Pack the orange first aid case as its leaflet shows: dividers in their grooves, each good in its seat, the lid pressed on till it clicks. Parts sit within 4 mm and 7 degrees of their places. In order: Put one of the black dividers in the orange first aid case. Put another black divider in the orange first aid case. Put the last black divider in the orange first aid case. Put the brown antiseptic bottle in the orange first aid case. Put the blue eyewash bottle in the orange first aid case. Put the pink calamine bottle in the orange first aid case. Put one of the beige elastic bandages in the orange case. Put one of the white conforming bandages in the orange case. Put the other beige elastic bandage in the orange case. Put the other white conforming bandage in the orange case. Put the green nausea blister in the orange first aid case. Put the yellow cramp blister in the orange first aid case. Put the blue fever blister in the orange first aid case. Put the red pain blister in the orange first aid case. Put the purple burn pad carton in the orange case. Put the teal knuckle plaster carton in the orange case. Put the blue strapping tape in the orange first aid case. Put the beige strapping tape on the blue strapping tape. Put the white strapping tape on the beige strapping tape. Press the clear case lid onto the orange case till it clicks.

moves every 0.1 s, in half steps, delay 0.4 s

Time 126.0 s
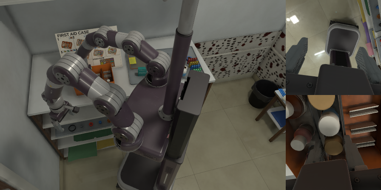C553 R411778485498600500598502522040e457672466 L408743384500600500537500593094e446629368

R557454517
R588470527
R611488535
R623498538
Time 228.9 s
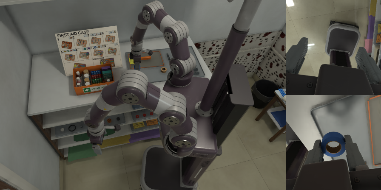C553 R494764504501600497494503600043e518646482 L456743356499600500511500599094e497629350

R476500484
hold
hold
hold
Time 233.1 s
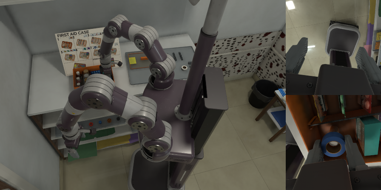C553 R448777488499600495478505597043e476659471 L431743351500600500511500599094e471629345

R504508498
R502510499
R500510500
R501508497
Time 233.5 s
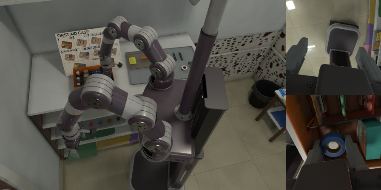C553 R448779488499600495478505597043e475661472 L431743351499600500511500599094e471629345

R502508499500498500500
R502510499
R502510499
R502510499
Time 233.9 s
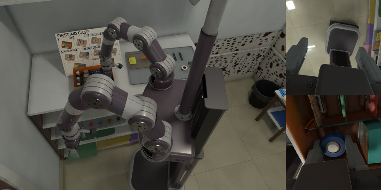C553 R448782488499600495478505597043e475663472 L431743351499600500511500599094e471629345

R502510499
R502508499
R502508499
R502510499
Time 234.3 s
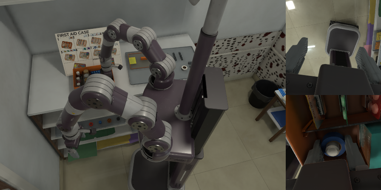C553 R448784488500600495477505597043e474665473 L431743351499600500511500599094e471629345

R502510499
R502508499
R502508499
R502510499
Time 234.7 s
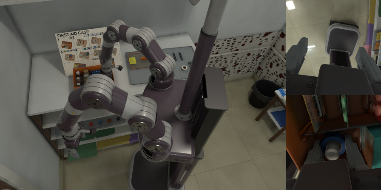C553 R448787488499600495477505597043e474667473 L431743351499600500511500599094e471629345

R502510499
hold
R502498499
hold
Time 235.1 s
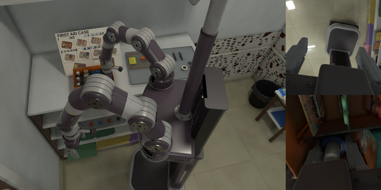C553 R448789488499600495477505597043e473670473 L431743351499600500511500599094e471629345

hold
hold
hold
hold
R502498499500500500510
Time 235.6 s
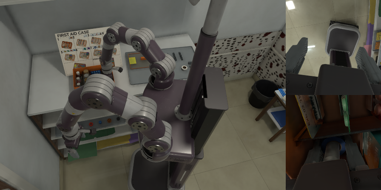C553 R448790488499600495477505597043e473671474 L431743351500600500511500599094e471629345

R501498497500500500503
hold
hold
R502498499
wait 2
R502476499
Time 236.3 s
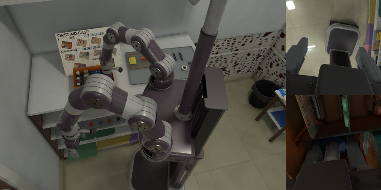C553 R448790488500600495477505597046e473671474 L431743351499600500511500599094e471629345

R502452499
R501434497
R501426497
R500422500
R505424502500502500517
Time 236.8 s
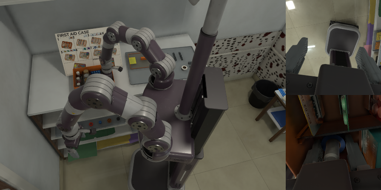C553 R448787488499600495477505597046e473669473 L431743351500600500511500599094e471629345

R530434509500508500500
R561450520499516498500
R590472531501526497500
R611490540501534497500
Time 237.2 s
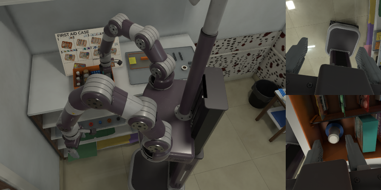C553 R448774488499600495477505597046e477657471 L431743351500600500511500599094e471629345

R620500542501536497500
R621500544500536496500
R621500544500536496500
R623500543503538497500
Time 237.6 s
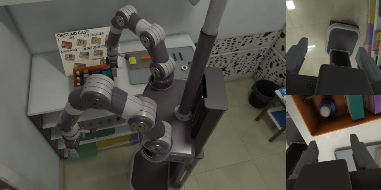C553 R462763494498600496492504600063e487646472 L431743351500600500511500599094e471629345

R623500543503538497500
R623502543503536497500
R623504543503536497500
R623506543503538497500
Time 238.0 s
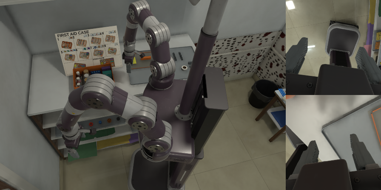C553 R485763502498600496515504599063e501643480 L431743351500600500511500599094e471629345

R621506544502536495500
R620508542502536495500
R615510540503534497500
R603510536503530497500
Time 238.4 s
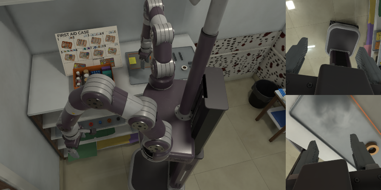C553 R511764512498600498542503591063e518643486 L431743351500600500511500599094e471629345

R580506529503524497500
R553504516503516497500
R527500508
hold
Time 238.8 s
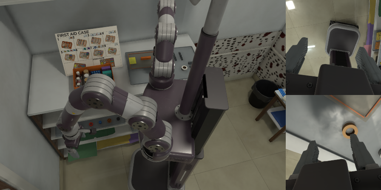C553 R538766523499600499566501575063e534647491 L431743351500600500511500599094e471629345

hold
R502500499500502500500
hold
R501498497500500500500
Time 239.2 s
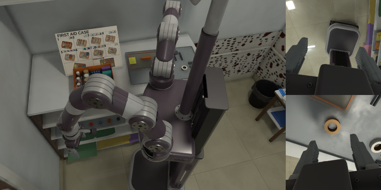C553 R548767526500600500573500569063e542649493 L431743351499600500511500599094e471629345

R501500497
R499518498
R498540496
R498558496
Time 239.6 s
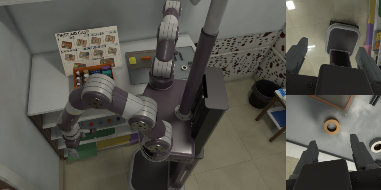C553 R548767526500600500573500568063e542650493 L431743351499600500511500599094e471629345

R498566496
R498562496
R500552496
R500544496
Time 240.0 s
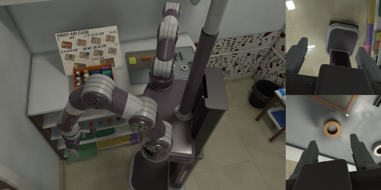C553 R548773526500600500573500568063e542653495 L431743351499600500511500599094e471629345

R500534496
R499518498
hold
hold
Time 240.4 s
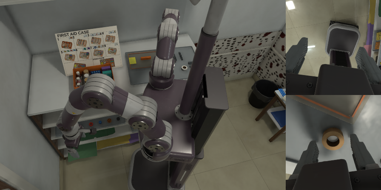C553 R548787526500600500573500568063e542664499 L431743351499600500511500599094e471629345

R501498497500500500469
hold
hold
hold
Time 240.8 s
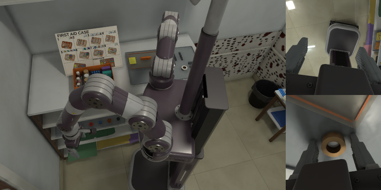C553 R547790526500600500573500568063e543669500 L431743351499600500511500599094e471629345

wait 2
R501474497
R502450499
R500432500
R499422498
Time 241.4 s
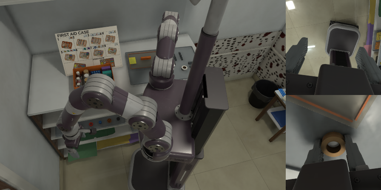C553 R547791526500600500573500568043e543669500 L431743351499600500511500599094e471629345

R501418497
R497422497498498501500
R474434490498490501500
R443450479498482501500
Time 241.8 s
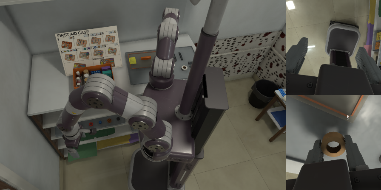C553 R547782526500600501573499568043e542661498 L431743351499600500511500599094e471629345

R411472464498474501500
R390490456498468501500
R384498452496464502500
R382500453496462502500
